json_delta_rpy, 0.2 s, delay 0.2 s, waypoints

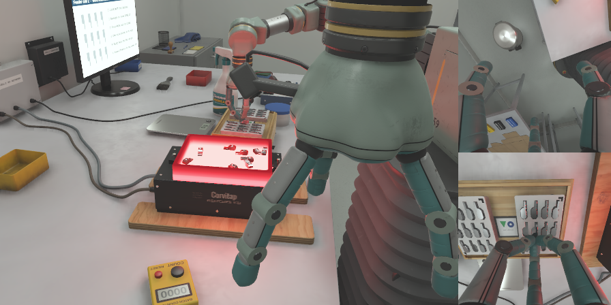R 484 -417 128, -2 1 -100, 64 77 -1, 0, tips 0 -7 147, 7 6 147, -6 3 146. L 399 389 327, 0 0 -100, 0 -100 0, 142, tips 0 82 147, 71 -41 147, -71 -41 147. Base. Camera 477 626 517, 4 -89 -45, -100 -5 2

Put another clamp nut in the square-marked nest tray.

{"right": {"position": {"x": 0.4, "y": -0.9, "z": -10.6}, "rotation": {"roll": -0.5, "pitch": -0.1, "yaw": -0.5}, "thumb": {"thumb_x": 0.0, "thumb_y": 10.4, "thumb_z": -5.5}, "index": {"index_x": -12.6, "index_y": -9.0, "index_z": -8.3}, "middle": {"middle_x": 13.1, "middle_y": -7.5, "middle_z": -8.8}}, "left": {"position": {"x": -0.2, "y": 0.1, "z": 0.0}}, "base": {"forward": 0.8, "left": 0.8, "turn_left": 0.0}}
